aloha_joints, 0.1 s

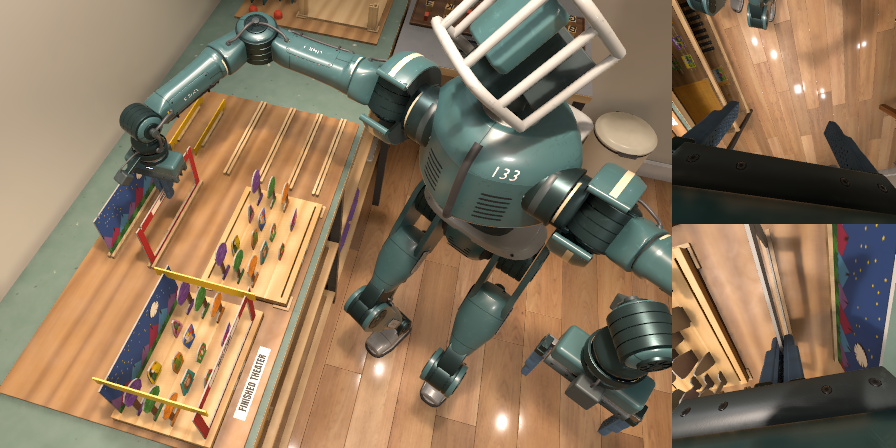R joints 114 73 -124 78 -81 81 -25, 446 -530 129, -1 0 -100, 46 -89 0, 3. L joints 123 71 -92 114 -67 112 -133, 350 327 328, 0 0 -100, 0 100 0, 110. Torso joints 374. Base. Camera 754 224 1046, -45 -37 -81, -68 74 4
[2.152, 1.241, -1.600, 1.987, -1.167, 1.961, -2.316, 1.00, 1.989, 1.279, -2.163, 1.364, -1.416, 1.418, -0.439, 0.02, 0.374, 0.000, 0.000, 0.000]

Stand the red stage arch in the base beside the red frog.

[2.152, 1.242, -1.600, 1.988, -1.167, 1.961, -2.317, 1.00, 2.004, 1.280, -2.155, 1.366, -1.418, 1.441, -0.438, 0.00, 0.374, 0.000, 0.000, 0.000]
